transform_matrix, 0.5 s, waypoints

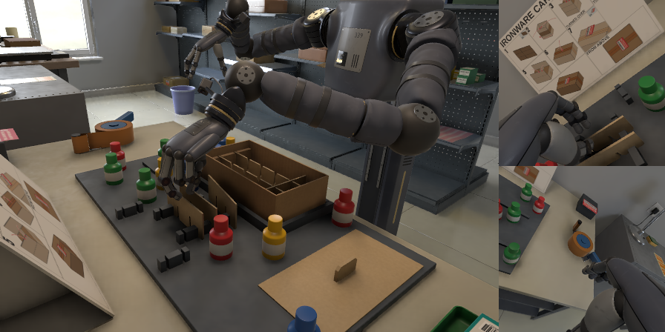R 472 -246 191, 0 0 -100, 100 0 0, 96, tips 15 -12 123, 21 106 124, 4 106 125, -13 107 122, -28 104 102. L 696 289 85, 11 2 -99, -96 -24 -11, 13, tips 15 -33 124, 23 -61 125, 6 -61 125, -10 -40 66, -21 -39 60. Base. Camera 824 847 386, -38 -83 -41, -91 41 3
right matrix: 0.000 1.000 -0.001 0.472 1.000 0.000 0.000 -0.246 0.000 -0.001 -1.000 0.191; gripper: 0.096; thumb: 0.015 -0.012 0.123; index: 0.021 0.106 0.124; middle: 0.004 0.106 0.125; ring: -0.013 0.107 0.122; little: -0.028 0.104 0.102
left matrix: 0.246 -0.963 0.107 0.696 -0.969 -0.245 0.023 0.289 0.004 -0.109 -0.994 0.085; gripper: 0.013; thumb: 0.015 -0.033 0.124; index: 0.023 -0.061 0.125; middle: 0.006 -0.061 0.125; ring: -0.010 -0.040 0.066; little: -0.021 -0.039 0.060
base: 0.000 0.000 0.000

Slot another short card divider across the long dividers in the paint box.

right matrix: 0.000 1.000 -0.001 0.473 1.000 0.000 0.000 -0.246 0.000 -0.001 -1.000 0.190
left matrix: 0.237 -0.966 0.106 0.696 -0.972 -0.235 0.025 0.289 0.001 -0.109 -0.994 0.067; gripper: 0.000; thumb: 0.015 -0.041 0.124; index: 0.024 -0.052 0.125; middle: 0.006 -0.051 0.126; little: -0.022 -0.039 0.059
